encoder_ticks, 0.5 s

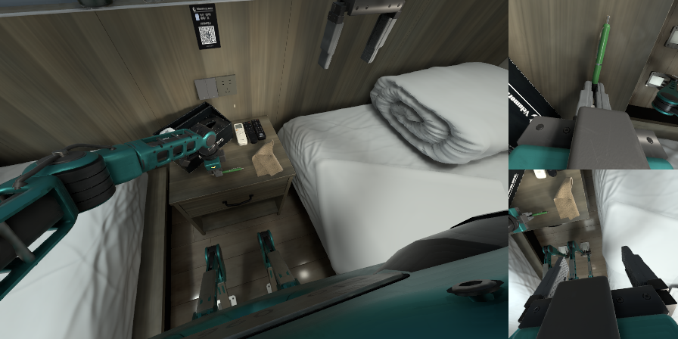R joints 125 58 -110 97 -71 98 -142, 442 -311 436, 0 0 -100, 0 -100 0, 94. L joints 63 3 -97 47 75 -62 -42, 518 20 26, 4 -6 -100, -100 1 -4, 8. Torso joints 29. Camera 110 -19 592, 55 -15 -82, -26 -96 0
3475,2704,799,3150,1246,3167,428,94,2768,2081,939,2585,2905,1343,1574,8,29

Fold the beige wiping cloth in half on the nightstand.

3376,2710,759,3226,1196,3005,680,73,2909,2119,820,2875,2693,1210,1743,0,29
